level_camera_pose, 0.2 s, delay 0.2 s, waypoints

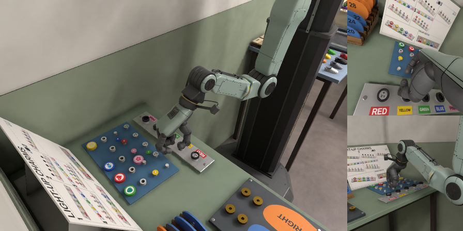R 13 674 599, 9 99 -14, -91 3 -40, 10, tips 22 35 128, 24 76 130, 8 52 88, -13 49 79. Camera 1535, 1 65 76, 100 -1 0
R503668400509599486409503460010t500500500i500500500m500500500r500500500

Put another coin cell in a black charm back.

R488670402506599489415500448007t500502500i500499500r500500501
